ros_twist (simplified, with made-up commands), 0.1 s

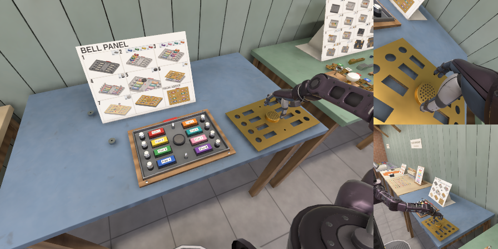R 469 -543 66, 0 0 -100, 100 6 0, 69, tips 13 -2 105, 20 80 105, 5 80 105, -8 34 55, -18 33 50. Base. Camera 123 -32 564, 61 -23 -76, -36 -93 0

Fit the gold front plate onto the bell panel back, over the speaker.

twist: {linear: {x: 0.000, y: 0.000, z: 0.000}, angular: {x: 0.00, y: 0.00, z: 0.00}}
gripper: {position: 0.068}
thumb: {thumb_x: 0.000, thumb_y: 0.000, thumb_z: 0.000}
index: {index_x: 0.000, index_y: 0.000, index_z: 0.000}
middle: {middle_x: 0.000, middle_y: 0.000, middle_z: 0.000}
ring: {ring_x: 0.000, ring_y: 0.000, ring_z: 0.000}
little: {little_x: 0.000, little_y: 0.000, little_z: 0.000}
cmd_vel: {linear: {x: 0.000, y: 0.000}, angular: {z: 0.00}}
